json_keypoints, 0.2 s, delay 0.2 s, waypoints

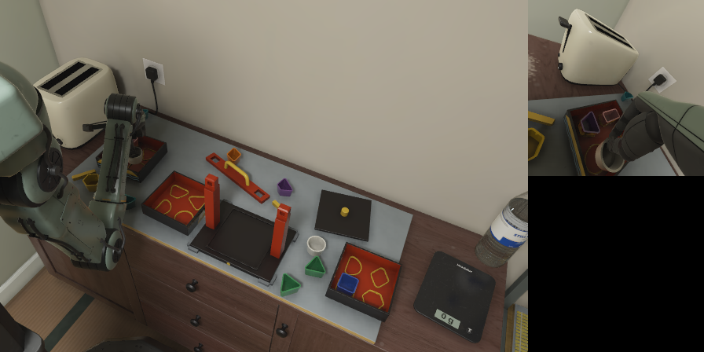R 541 212 895, -1 -4 -100, 80 60 -3, 0, tips 19 46 149, 22 62 150, 8 54 76, -13 52 67. Base. Camera -177 -501 1798, 64 25 -72, 42 -90 7
{"arm": {"points": [541.7, 216.8, 1014.9, 532.7, 206.0, 895.4, 548.7, 217.9, 894.7], "thumb": [19.1, 45.6, 148.6], "index": [22.4, 61.9, 150.2], "middle": [8.3, 54.4, 75.8], "ring": [-13.3, 51.7, 67.1]}, "base": [0.0, 0.0, 0.000]}

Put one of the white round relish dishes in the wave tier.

{"arm": {"points": [540.7, 217.8, 1002.2, 531.6, 206.5, 882.6, 548.0, 218.9, 882.0], "thumb": [20.4, 58.3, 144.5], "index": [24.4, 49.7, 145.8], "middle": [8.3, 54.5, 75.9], "ring": [-13.3, 51.1, 67.7]}, "base": [0.8, 0.0, 0.001]}
